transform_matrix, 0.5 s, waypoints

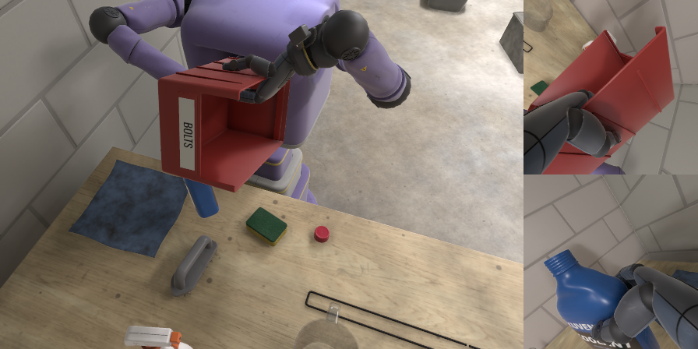R 525 28 270, 64 73 -25, 75 -67 -4, 53, tips 17 6 106, 26 75 107, 7 75 107. L 531 178 568, 3 -100 2, -49 0 87, 0, tips 17 -32 104, 26 -44 106, 7 -44 106. Camera 982 459 980, -54 -27 -80, -41 91 -3
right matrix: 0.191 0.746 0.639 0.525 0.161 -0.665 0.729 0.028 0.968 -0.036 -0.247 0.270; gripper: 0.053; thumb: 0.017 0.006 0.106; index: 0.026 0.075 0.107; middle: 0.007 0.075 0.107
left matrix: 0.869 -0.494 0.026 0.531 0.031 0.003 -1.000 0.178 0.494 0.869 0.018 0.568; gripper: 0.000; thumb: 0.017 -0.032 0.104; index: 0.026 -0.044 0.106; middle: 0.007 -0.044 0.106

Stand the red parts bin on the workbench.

right matrix: 0.006 0.887 0.462 0.541 0.631 -0.362 0.686 -0.022 0.776 0.288 -0.562 0.304; gripper: 0.038; thumb: 0.021 0.045 0.097; index: 0.026 0.047 0.099; middle: 0.007 0.059 0.105
left matrix: 0.929 -0.360 0.088 0.511 -0.102 -0.477 -0.873 0.314 0.356 0.802 -0.479 0.441; thumb: 0.019 -0.061 0.089; index: 0.026 -0.023 0.091; middle: 0.007 -0.033 0.099
